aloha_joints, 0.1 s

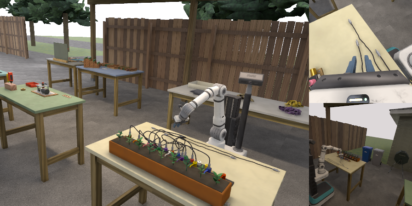R joints 9 7 104 -35 81 -66, 450 -186 130, -23 -54 -81, -92 39 0, 25. Torso joints 307. Base. Camera 1868 740 816, -74 -61 -29, -65 76 6
[0.149, 0.123, 1.817, -0.611, 1.412, -1.154, 0.22, 0.307, 0.000, 0.000, 0.000]

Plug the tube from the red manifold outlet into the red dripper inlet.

[0.158, 0.122, 1.956, -0.787, 1.284, -1.120, 0.22, 0.307, 0.000, 0.000, 0.000]
